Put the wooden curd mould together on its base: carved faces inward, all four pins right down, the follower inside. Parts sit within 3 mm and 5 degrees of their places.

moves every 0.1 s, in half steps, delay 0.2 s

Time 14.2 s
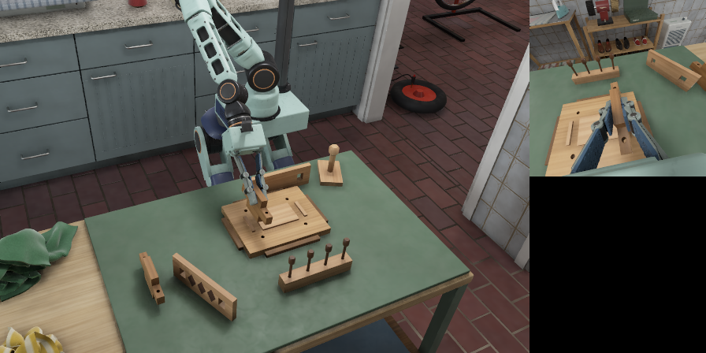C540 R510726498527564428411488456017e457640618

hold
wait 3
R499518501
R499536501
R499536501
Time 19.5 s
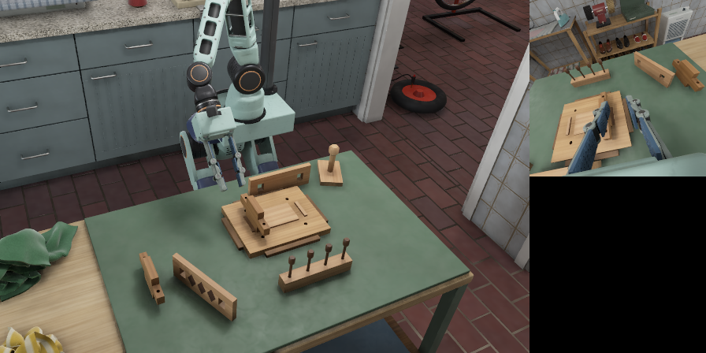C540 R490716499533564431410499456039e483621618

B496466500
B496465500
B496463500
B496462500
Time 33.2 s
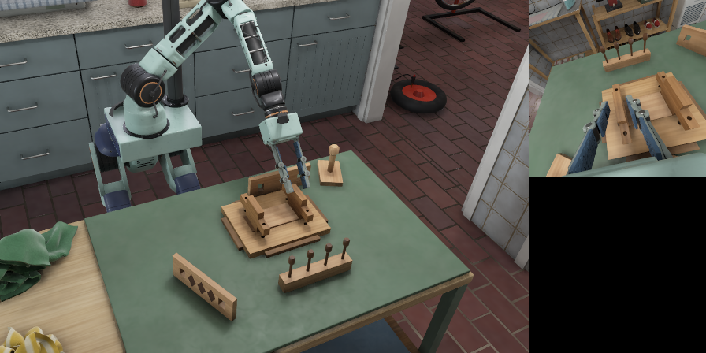C540 R537725515532569435410501456038e480651638

hold
hold
hold
R488494484500498500511
R473488468500496500500
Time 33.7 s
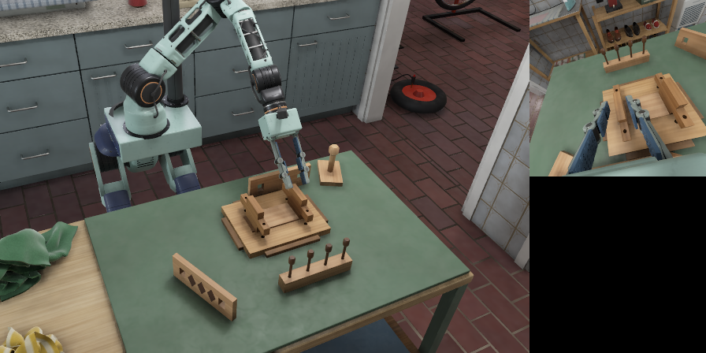C540 R537724515532569435410501456038e480651638

R456488448500492500500
R447490435499490499500
R438494426500488500500
R436496426500488500500
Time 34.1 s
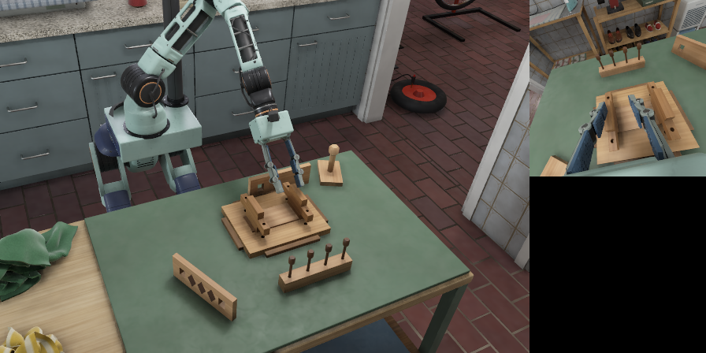C540 R530722507535569436412500452049e476643630

R434498425500486500500e423444383
R433498423500486500500
R436496426500486500500
R434498425500484500500
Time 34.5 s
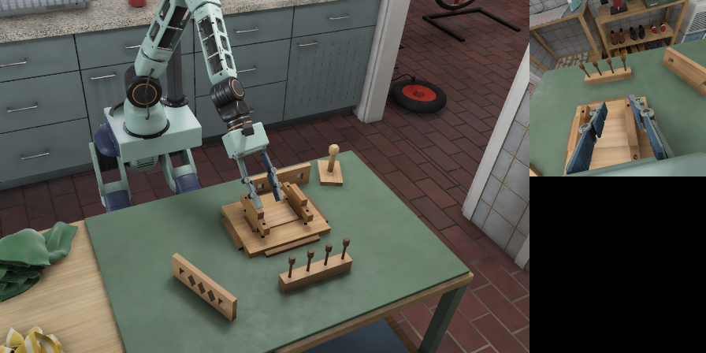C540 R515721491540569440417501445049e460628605

R433500423500484500500
R434500422500484500500e527520438
R434502425500486500500e529526434
R433502423500488500500e523530426
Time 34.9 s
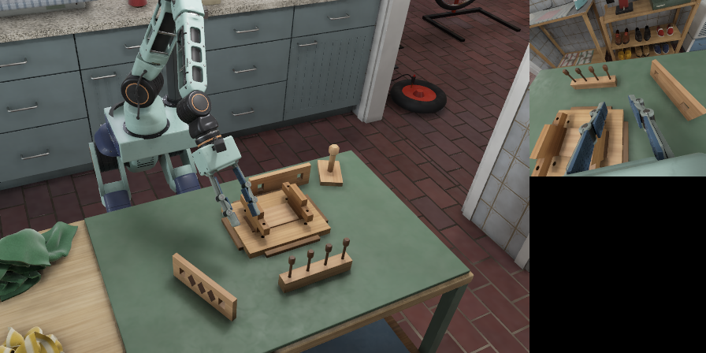C540 R500721475547569445424501435049e456627589

R436504423500488500500
R437506422500488500500
R441512426500490500500
R448514433499492499500
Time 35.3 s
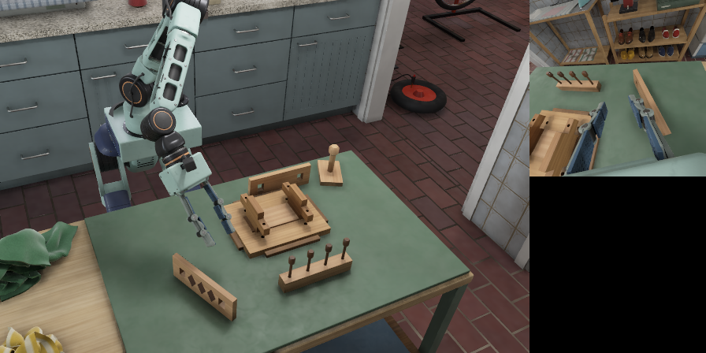C540 R486722458552569450431501428049e461633573

R465520448
R481520466
R496514484499500501500
R499508496e509510495
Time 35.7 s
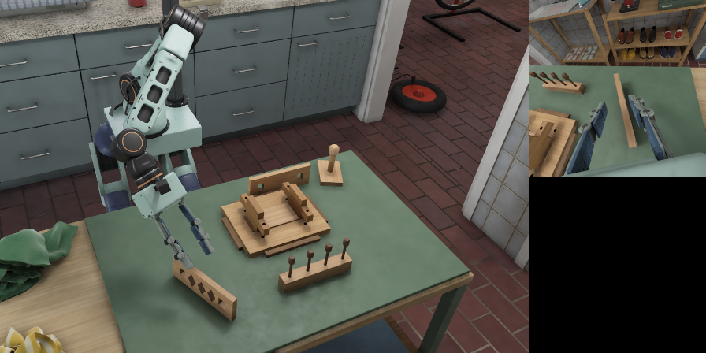C540 R476726445555569453435501424049e460642555

R501504501
hold
hold
hold
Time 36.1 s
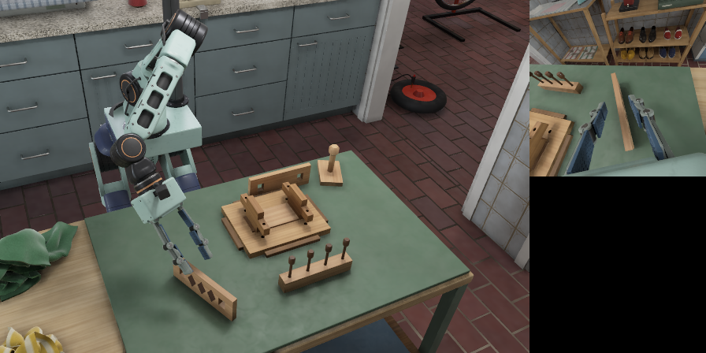C540 R476727444555569453435500424049e461644554

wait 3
R504514496
R509530492
R512542489
R513544488
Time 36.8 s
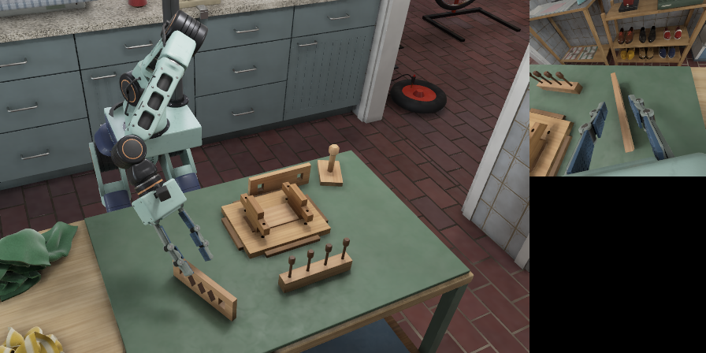C540 R476729444555569453435500424049e461644554

R513538490
R509528495
R504516496
R503510497500500500460
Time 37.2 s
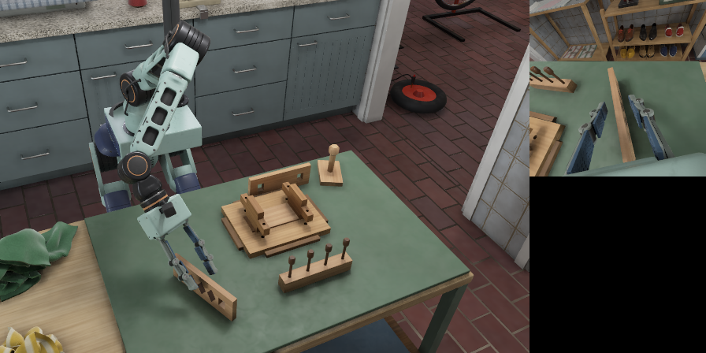C540 R479738441555569453435500424049e463649549

R501504499500500500460
R501504499500500500460
R500502500500500500468
hold
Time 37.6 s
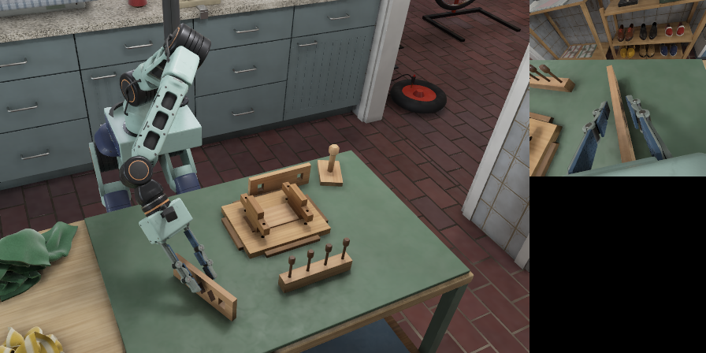C540 R479740441555569453435500424027e463650548

hold
hold
hold
hold
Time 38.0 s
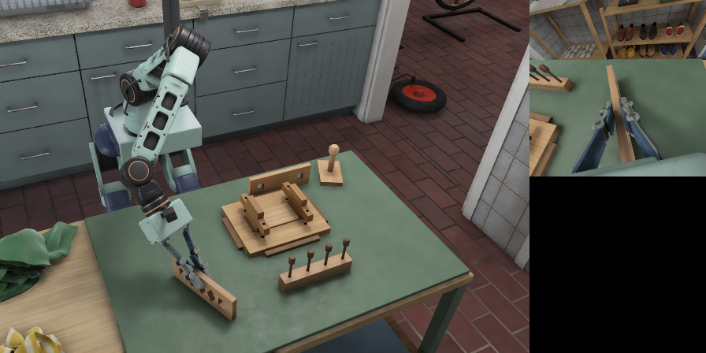C540 R479740441555569453435500424014e463650548

hold
R500476500500498500500
R500448500500494500500e494486511
R500418500500486500500e488480511
R503404503500480500500e477478508
R504398516500476500500e471474511
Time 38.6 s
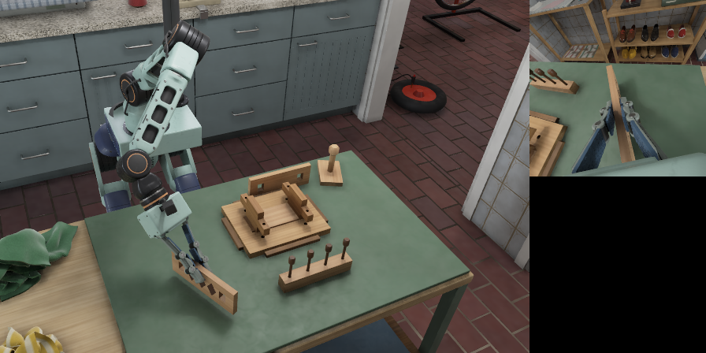C540 R480730441557569456439500421014e462648550

R512404533499474499500e474474516
R522422559499470499500e479468528
R532450580501468499500e485466536
R538474596501466499500e489468541
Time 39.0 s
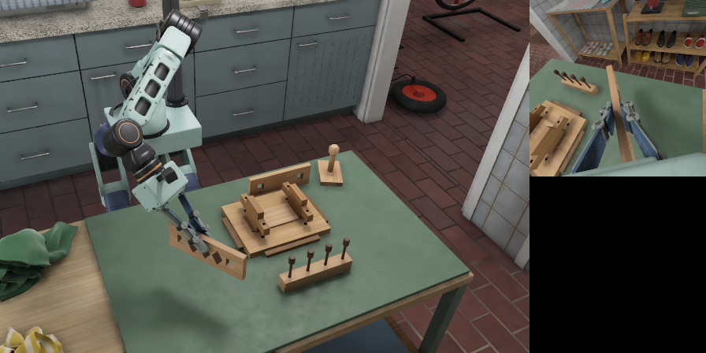C540 R482710448564570468455499411014e457641554

R541490602501464499500e490472542
R541500604501464499500e493476539
R541502604500464500500
R541500604500464500500
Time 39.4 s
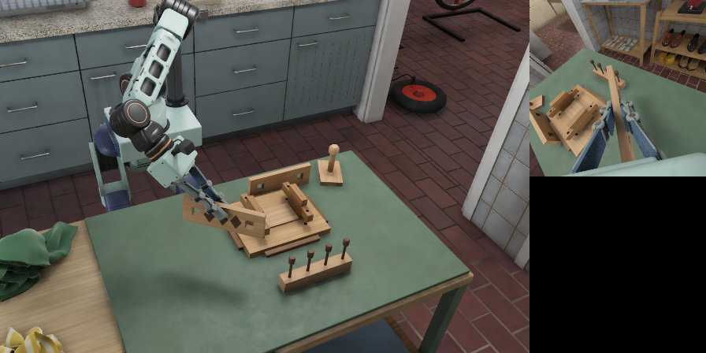C540 R491706469571569485479500402014e455635564

R540500606503462500500
R538500604503464500500
R538500601500466500500
R540502603500466500500
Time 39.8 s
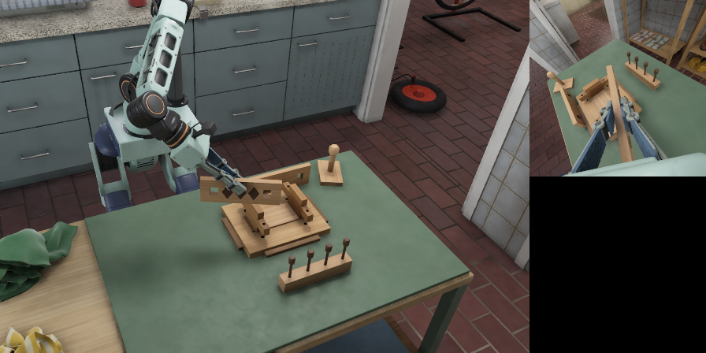C540 R500706491572569504505500400014e452630572

R540506603503466500500e496488531
R537522597503470500500e504494524
R533544587500472500500
R522566561500476500500
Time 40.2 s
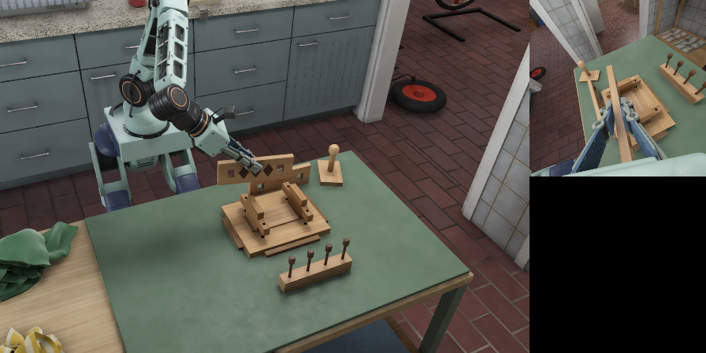C540 R508708511569570519526500404014e450627578

R513580537501480499500
R504572516501486499500
R501550504
R499526501
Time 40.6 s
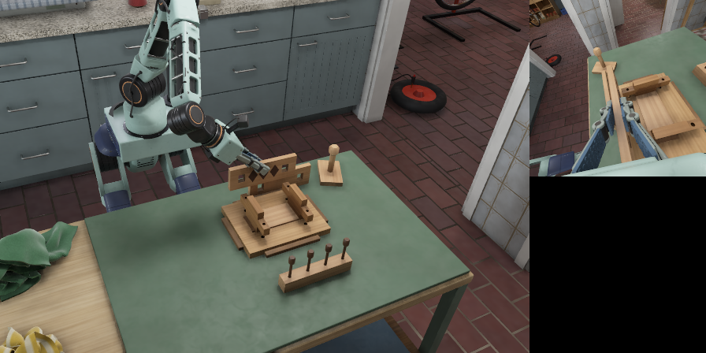C540 R513722522566569531542500409014e455629577

R500512500
hold
R500500500
hold
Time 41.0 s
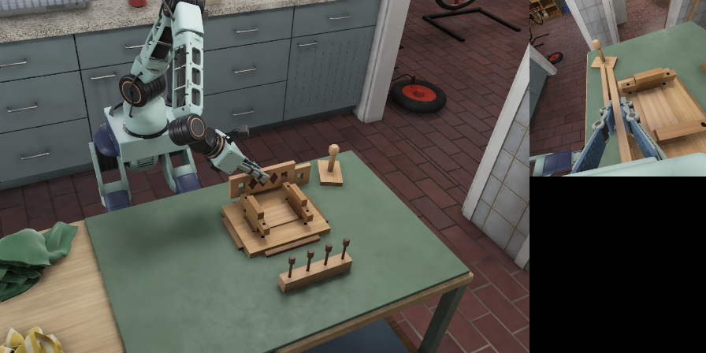C540 R513728523565569531543500410014e458632574

hold
R500500500500498500500
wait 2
R502516496
R504532493499500501500
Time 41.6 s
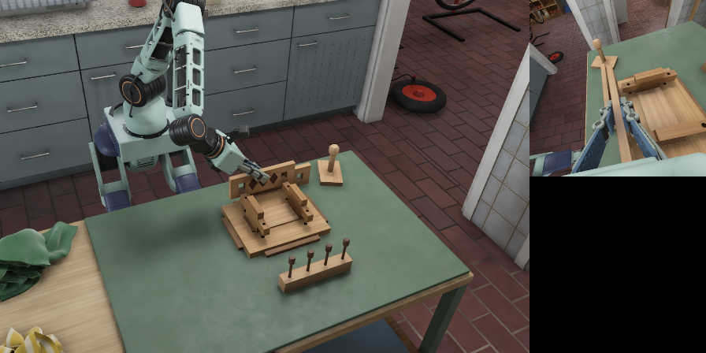C540 R513728523565569532544500410014e459632574

R506532495e523516489
R501520499
R500512497
R502508496
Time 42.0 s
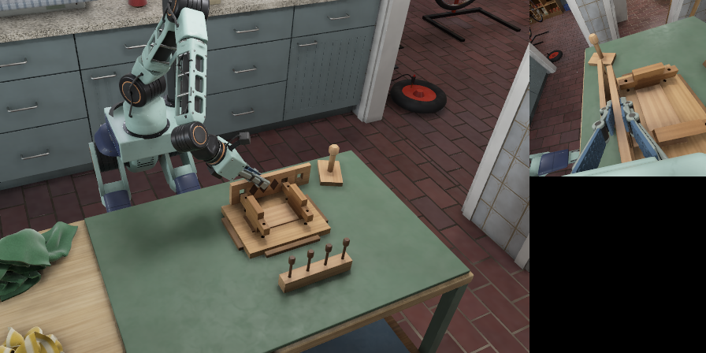C540 R513733522564570532544500410014e462634572

R503504494
R502502496
R502500496
R503500494
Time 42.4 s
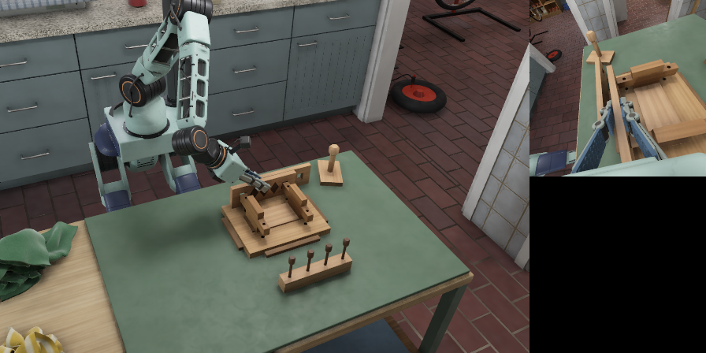C540 R514735521564570532544500410014e463636571

R503500494
R503500494
hold
hold
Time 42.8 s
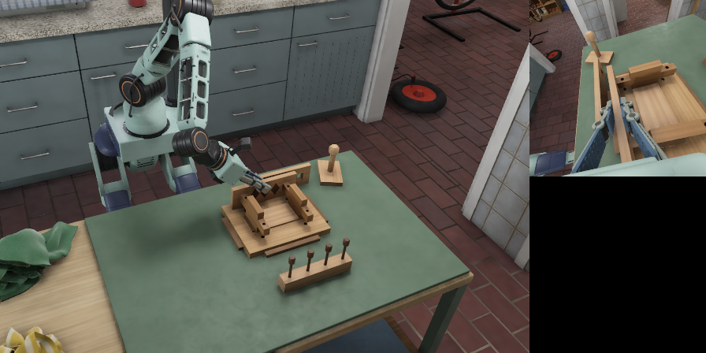C540 R514735520564570532544500410014e464636570

hold
R505500490
R509500480
R511500476
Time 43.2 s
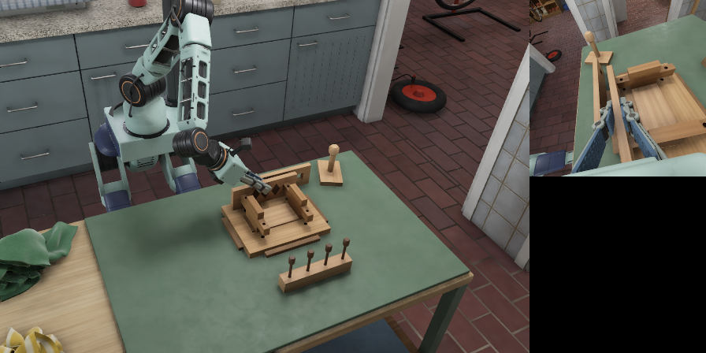C540 R515735519564570532544500410014e464637570

R512500478
R513500479
R512500481
R507500485
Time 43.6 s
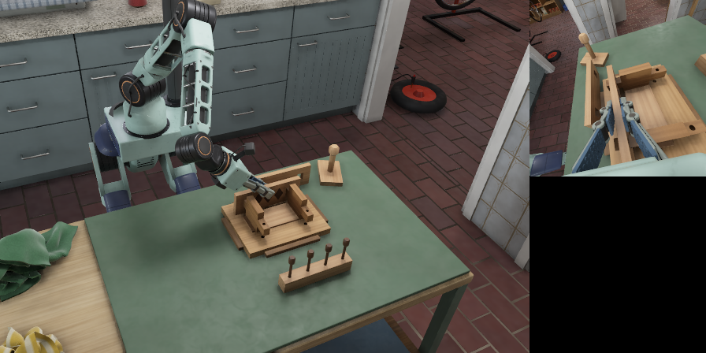C540 R517735514564570532545500410014e466640566

R503500492
R502500496
R502500496
hold
hold
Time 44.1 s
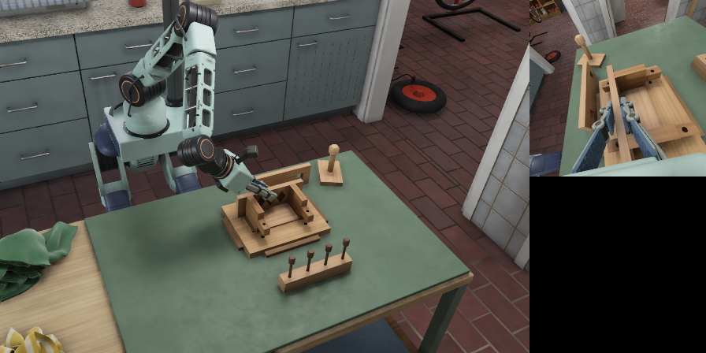C540 R518735512564570532544501410014e467641565

hold
R502500496499500499520
R502498496
hold
R499496501
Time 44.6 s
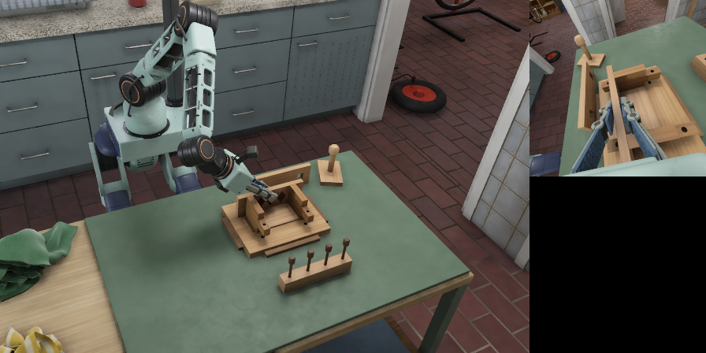C540 R518735511564570532544500410025e467641564

R499494501
R497490500
R492474497
R485458493
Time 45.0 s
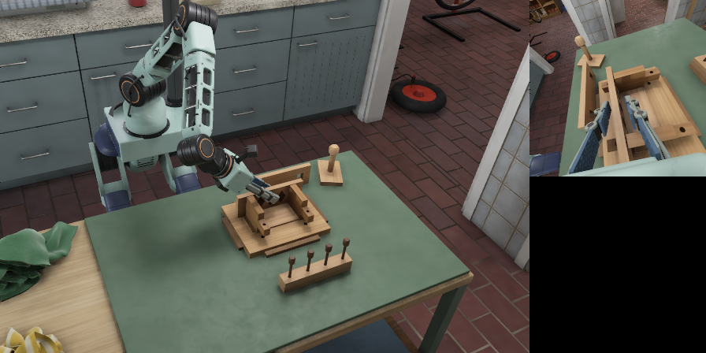C540 R518734511564570532544500410034e467641565

R482454490e487488510
R485462490
R492478494
hold
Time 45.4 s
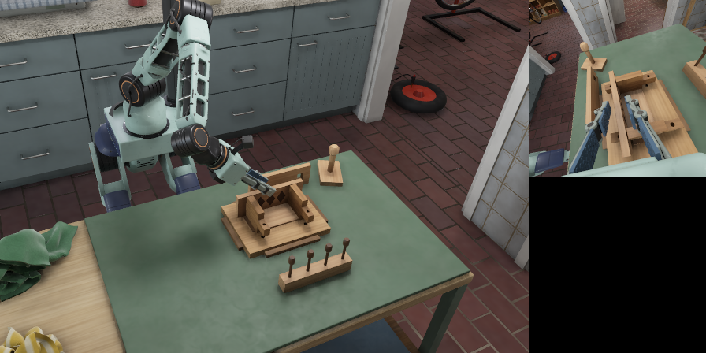C540 R515726510564570531544500410034e464638566

hold
hold
hold
R504488518498500504516
R509478538497500506500
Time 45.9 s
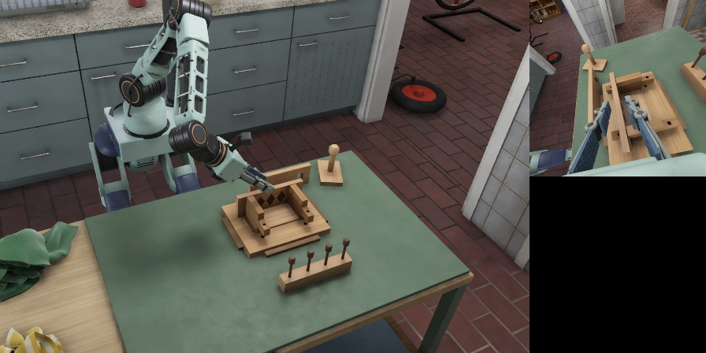C540 R514724509564570532544500410034e463637566

R517480564494500508500
R520492583493500513500
R523504591494500514500
R519516581494500511500
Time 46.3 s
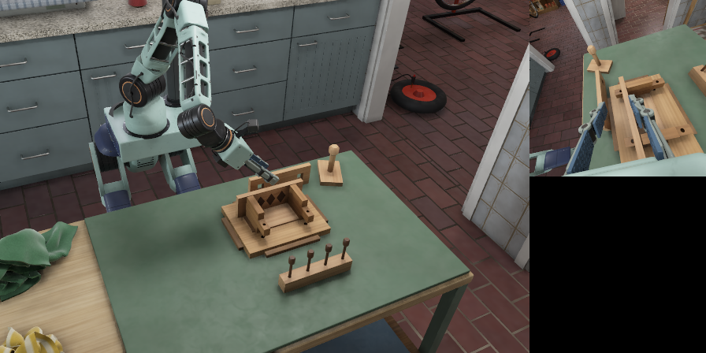C540 R518721522560575529544500410050e458630579

R514526556496498507500
R510528531498498504500
R505522511
R503510503
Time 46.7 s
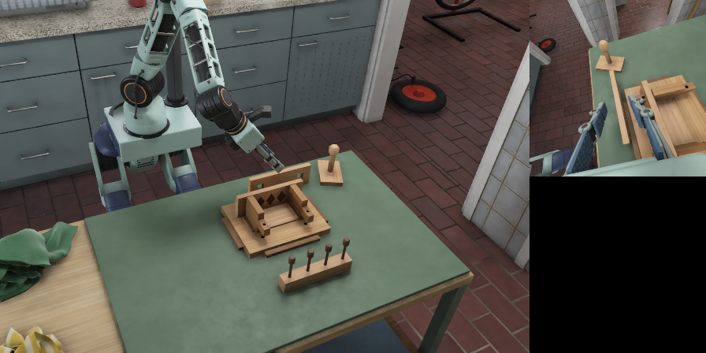C540 R521724535555579527544499410050e454626587

R500502500
hold
hold
R500500500
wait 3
R506514503
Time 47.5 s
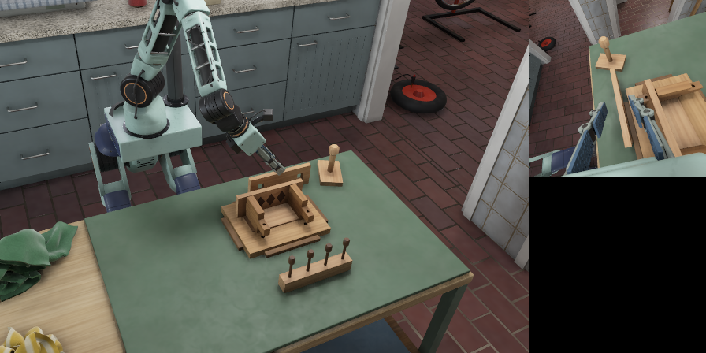C540 R522727535555579527544500410050e455627587

R511530506500502500500e524510499
R515542507
R515546507
R514540506
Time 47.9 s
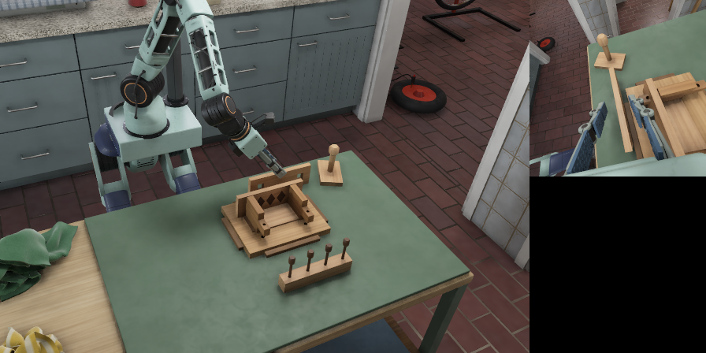C540 R524732536555579527544500410050e459629586

R510528505
R507516504
R504510502499502499460
R501506501499502499460
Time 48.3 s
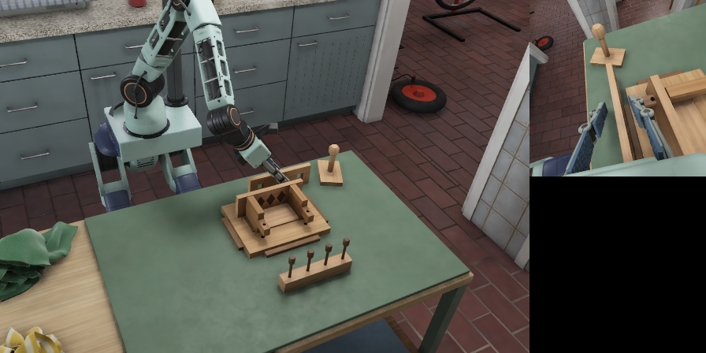C540 R526739537555579527544500410050e463631585

R499504501500500500460
R500500500500500500465
hold
R500500500
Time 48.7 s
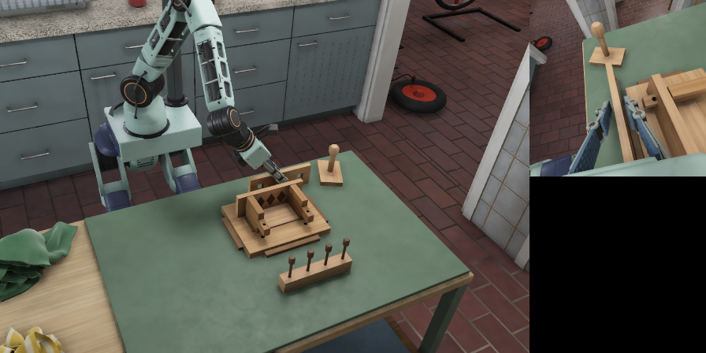C540 R527740538556579526543499410016e463631585

hold
hold
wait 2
R500476500
R500450500
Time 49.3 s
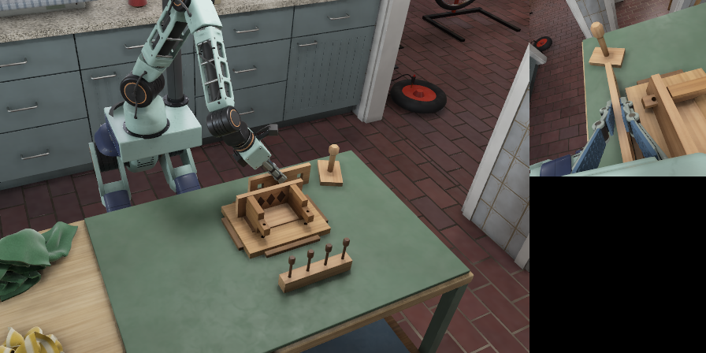C540 R527740538556579526543499410014e463631585

R500420500
R500404500
R502394493e460482519
R502398482
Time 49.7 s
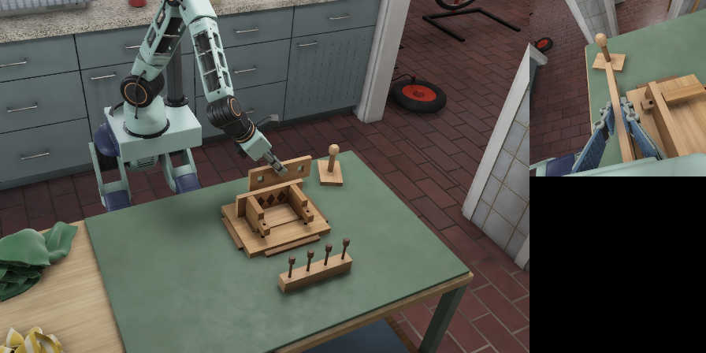C540 R527727538556579525543499410014e454626589

R507412458
R509428431
R514458410
R517484399
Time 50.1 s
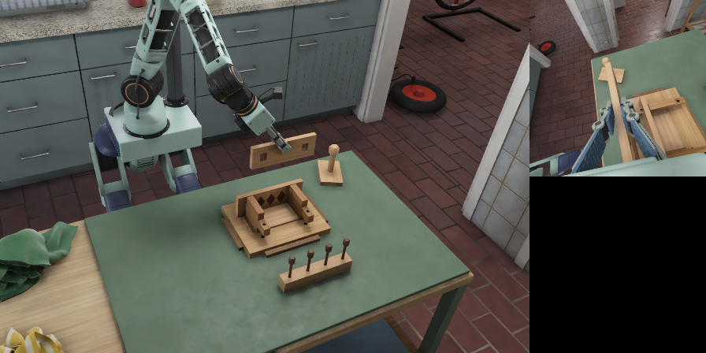C540 R527708533556579525543499410014e451625590

R516498394501500499500
R516502391
R514506393
R514514396e529568412
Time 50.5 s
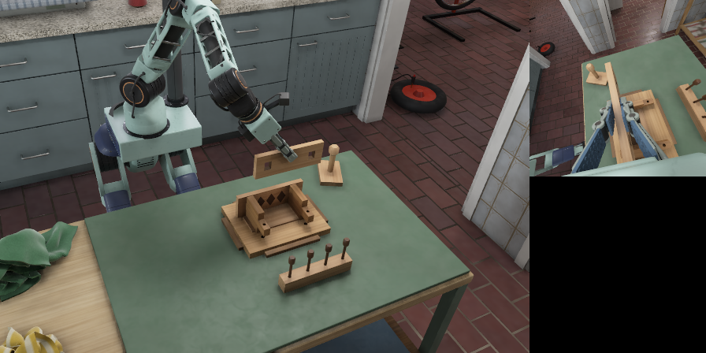C540 R530702512555579527544500410014e463634576

R512538408e523568420
R512564425e517564431
R508580454e514548459
R503586477
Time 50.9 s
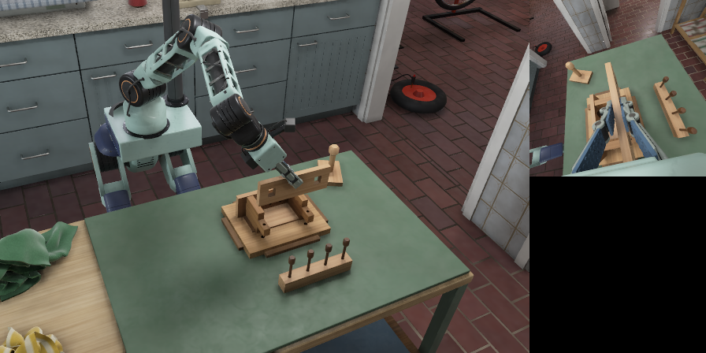C540 R532709488555579527544501410014e471653552

R502574493
R500550500
R500524503
R500512500
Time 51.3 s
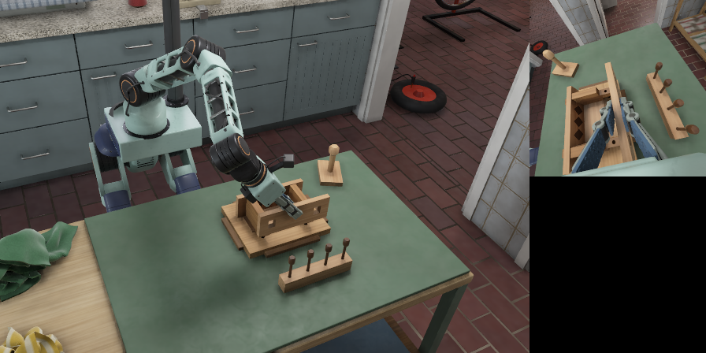C540 R533725483556579527543500410014e473658549

R500504500
hold
hold
hold
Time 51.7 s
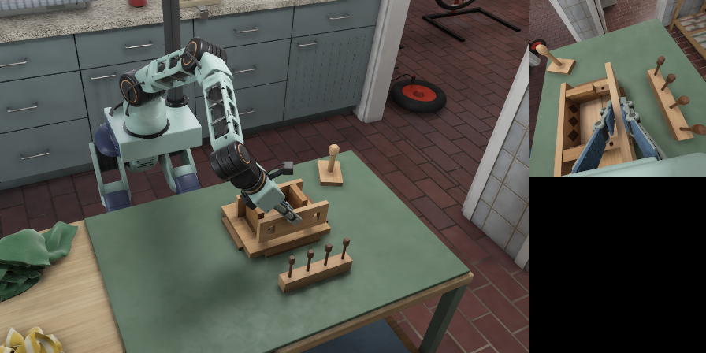C540 R533728483555579526543500410014e473658549

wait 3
R499516501
R497530503
R498532504
R498522504
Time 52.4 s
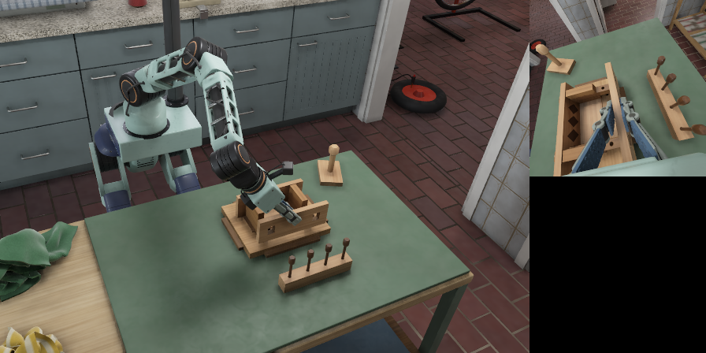C540 R533729483555579526543500410014e474658549

R498512504
R497508503
R497504503
R497500506
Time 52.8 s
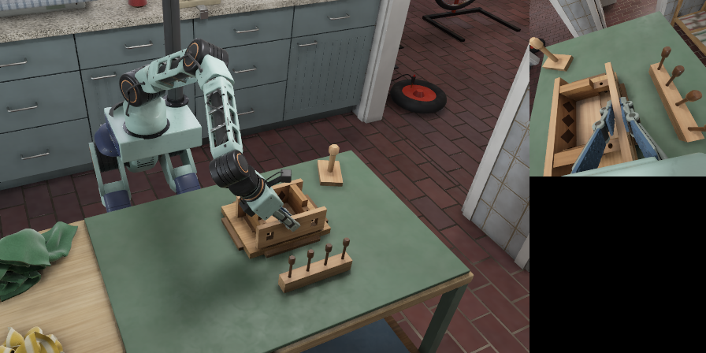C540 R532734484555579526543500410014e474659549

R497500506
R497500506
R497500506
R497500506
